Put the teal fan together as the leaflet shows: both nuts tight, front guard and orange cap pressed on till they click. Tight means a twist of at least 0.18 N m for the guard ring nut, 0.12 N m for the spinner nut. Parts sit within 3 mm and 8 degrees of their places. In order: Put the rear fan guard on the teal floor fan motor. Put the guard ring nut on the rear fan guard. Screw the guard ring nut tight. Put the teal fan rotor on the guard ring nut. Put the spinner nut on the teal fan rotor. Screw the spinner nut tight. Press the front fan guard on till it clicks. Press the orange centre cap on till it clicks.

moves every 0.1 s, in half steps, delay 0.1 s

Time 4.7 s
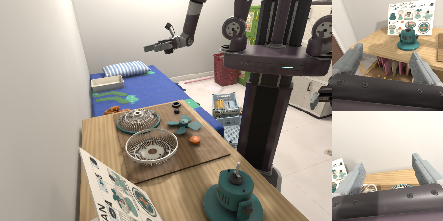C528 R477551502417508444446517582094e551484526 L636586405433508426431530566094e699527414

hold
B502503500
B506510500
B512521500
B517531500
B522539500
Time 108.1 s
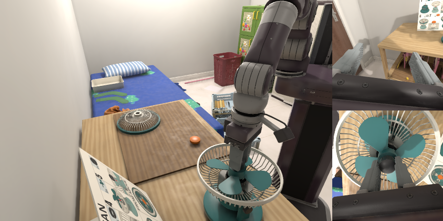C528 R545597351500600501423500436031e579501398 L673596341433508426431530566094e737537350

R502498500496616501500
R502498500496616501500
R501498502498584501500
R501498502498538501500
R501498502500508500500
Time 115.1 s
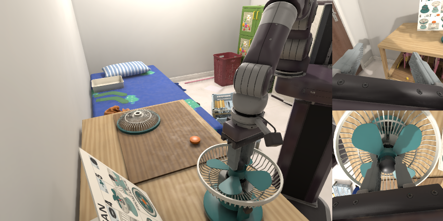C528 R545598351500600501406501465031e579501397 L673596341433508426431530566094e737537350

R502498500496616501500
R502498500496586501500
R501498502498540501500
hold
R501498502500500502500
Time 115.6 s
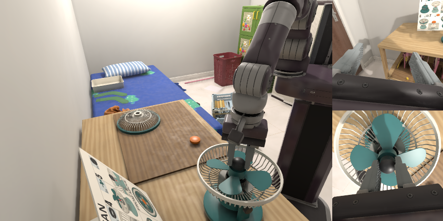C528 R545598351501600500407501536031e579501398 L673596341433508426431530566094e737537350

R501498502500498502513
hold
hold
R500498500
hold
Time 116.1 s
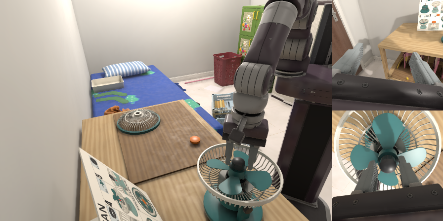C528 R545598351500600500406500535044e579501398 L674596341433508426431530566094e737537350

R500498502500470500500
R500498502500422500500
R500498502502392500500
R500498502501386502500
R501498502502386500500
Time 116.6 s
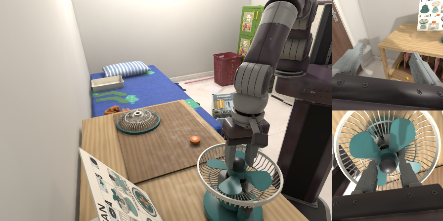C528 R545598351500600500403500476044e579501398 L674596341433508426431530566094e737537350

R501498502502384500500
R500498502502384500500
R500500502502384500500
R500500502502384500500
R500498502502384500500
